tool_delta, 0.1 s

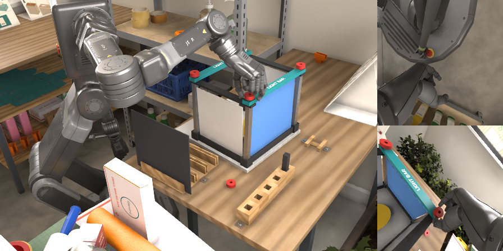R 148 561 977, 2 100 -1, 91 -2 -41, 21, tips 15 22 124, 15 72 125, 6 43 74, -10 40 66, -22 40 59. L -419 1240 1624, -10 68 73, -30 -72 63, 27, tips 15 -17 124, 15 -76 126, 7 -44 74, -10 -40 66, -21 -39 59. Base. Camera 1629, -3 56 83, 100 5 0

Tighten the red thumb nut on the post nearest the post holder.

R500500499500502460499t500501500i500500500m500500500r500500500l500500499 L500500500500500500499t500500500i500501500m500500500r500500499l500500500 B500500500
